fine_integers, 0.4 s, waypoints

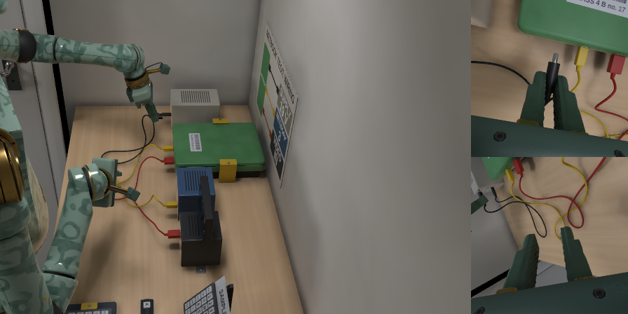R 328 24 163, 49 59 -64, -33 -56 -76, 26. L 539 291 130, 30 -16 -94, -37 -93 3, 11. Base. Camera 51 -929 1064, 42 65 -64, 87 -49 8
32754,2377,16321,-22017,6686,-4103,2561,53913,29056,12956,29469,-5646,5056,1051,0,0,0

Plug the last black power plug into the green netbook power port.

32751,2363,16323,-22015,6684,-4100,2561,54481,29624,13006,29714,-5632,5248,48,-7,-1,4
